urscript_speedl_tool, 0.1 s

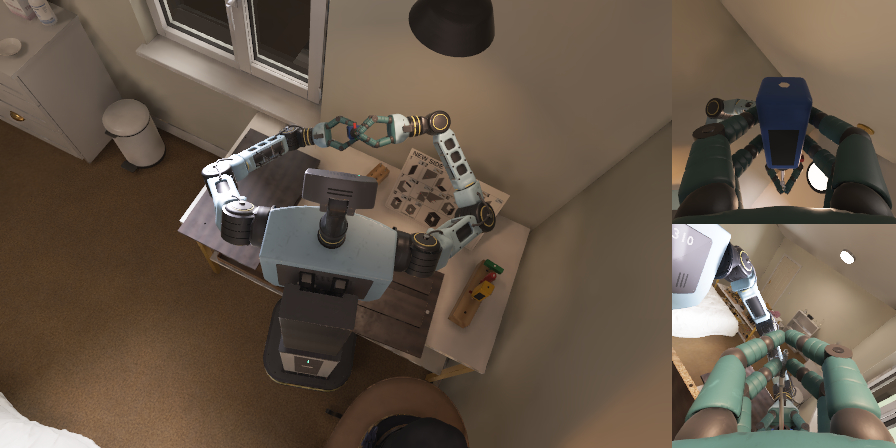R 159 1030 738, -98 4 -19, -18 -61 77, 0, tips 18 -5 130, 19 8 131, -19 9 131, -19 -10 131. L 154 1203 866, 94 -33 -5, -17 -60 78, 34, tips 19 25 131, 19 -26 130, -19 -26 130, -19 24 131. Base. Camera 2448, 7 91 40, 100 -8 0

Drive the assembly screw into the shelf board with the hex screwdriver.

speedl(in_tool([0.006, 0.076, -0.016, -0.09, 0.17, 0.73]), a=5) # right
rq_move(255) # right
set_thumb([0.000, 0.000, 0.000]) # right
set_index([0.000, 0.000, 0.000]) # right
set_middle([0.000, 0.000, 0.000]) # right
set_ring([0.000, 0.000, 0.000]) # right
speedl(in_tool([-0.014, -0.079, -0.012, -0.18, 0.13, -0.66]), a=5) # left
rq_move(211) # left
set_thumb([0.000, 0.000, 0.000]) # left
set_index([0.000, 0.000, 0.000]) # left
set_middle([0.000, 0.000, 0.000]) # left
set_ring([0.000, 0.000, 0.000]) # left
set_base([0.000, 0.000, 0.00])
